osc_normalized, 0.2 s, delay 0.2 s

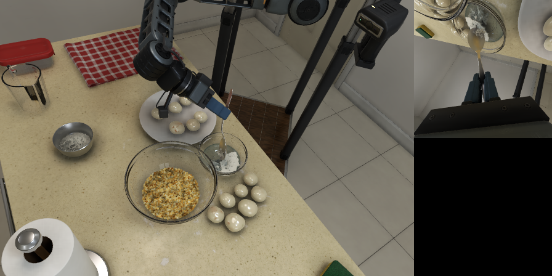R 725 -155 158, -13 79 -59, -67 -51 -54, 12. Camera 1264 -128 717, -62 -6 -78, -24 96 12

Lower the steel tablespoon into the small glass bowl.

[0.003, 0.001, -0.001, -0.003, 0.003, -0.007, 1.00]
